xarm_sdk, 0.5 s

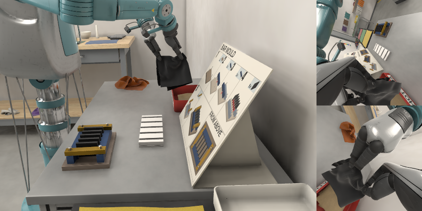R 592 -144 201, 46 0 -89, 1 100 0, 0, tips 15 36 124, 17 50 125, 7 45 63. L 509 -141 199, 45 1 -89, 0 100 0, 0, tips 14 -38 125, 17 -53 126, 6 -45 63. Base. Camera 501 -1216 383, 0 94 -34, 100 -1 -3
right.set_servo_cartesian([591.6, -143.9, 200.6, 179.9, 27.2, 179.6])
right.set_gripper_position(0)
right.move_thumb(15.3, 35.7, 124.4)
right.move_index(16.9, 50.1, 125.3)
right.move_middle(6.6, 45.1, 62.6)
left.set_servo_cartesian([509.2, -141.3, 199.4, 179.7, 26.9, -179.9])
left.set_gripper_position(0)
left.move_thumb(14.1, -38.2, 125.0)
left.move_index(16.6, -53.3, 126.1)
left.move_middle(6.4, -44.7, 62.6)
base.move(0.0, 0.0, 0.0)

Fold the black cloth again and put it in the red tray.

right.set_servo_cartesian([600.8, -146.3, 201.6, 180.1, 28.4, 179.8])
right.move_thumb(19.4, 68.4, 108.5)
right.move_index(23.7, 17.8, 106.6)
right.move_middle(6.6, 45.1, 62.5)
left.set_servo_cartesian([519.2, -143.7, 199.9, 179.6, 28.3, -179.7])
left.move_thumb(19.1, -72.4, 108.1)
left.move_index(23.1, -19.4, 107.3)
left.move_middle(6.4, -44.8, 62.5)
base.move(0.2, 0.0, 0.0)
